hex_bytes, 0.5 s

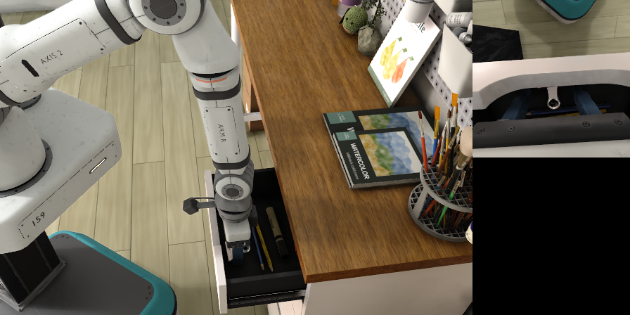R -8 878 589, 0 100 0, -15 0 99, 66. Camera 905, 0 72 70, 100 1 0

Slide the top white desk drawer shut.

85B80F40F800800800677
